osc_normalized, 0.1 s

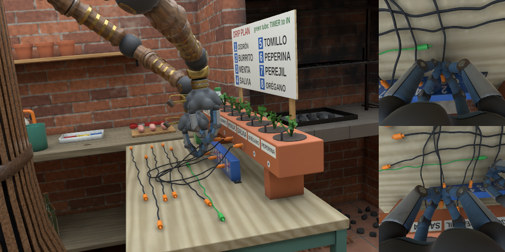R 643 -128 147, 5 -1 -100, 78 63 4, 2, tips 0 -10 177, 10 0 176, 1 11 177, -11 -2 177. L 643 70 38, 8 -1 -100, -61 79 -6, 4, tips 0 12 177, 10 1 176, 1 -12 176, -10 2 176. Base. Camera 402 -1271 434, 15 97 -20, 98 -17 -9

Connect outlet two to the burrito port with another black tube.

[0.000, 0.000, 0.000, 0.000, 0.000, 0.000, 1.00, 0.000, 0.000, 0.000, 0.000, 0.000, 0.000, 0.000, 0.000, 0.000, 0.000, 0.000, 0.000, 0.016, -0.002, -0.004, 0.001, -0.035, -0.001, 1.00, 0.000, -0.009, -0.004, -0.010, -0.006, -0.004, 0.001, 0.016, -0.005, 0.010, 0.001, -0.005, 0.000, 0.000, 0.000]
